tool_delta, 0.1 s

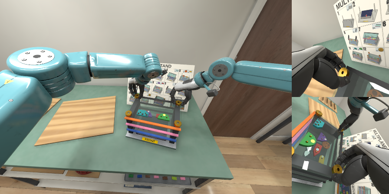R 162 336 369, 1 100 0, -82 0 57, 22, tips 15 28 124, 24 65 125, 7 66 125. L -47 336 425, -1 100 0, 71 0 -70, 23, tips 16 -27 124, 24 -65 125, 6 -64 126. Base. Head 4 39. Camera 507, 0 63 77, 100 0 0

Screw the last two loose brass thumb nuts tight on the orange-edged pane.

R500501499499501539485t502511497i499494498m499495498 L500500500500500538485t500488497i499506498m500505498 B500500500 E500500
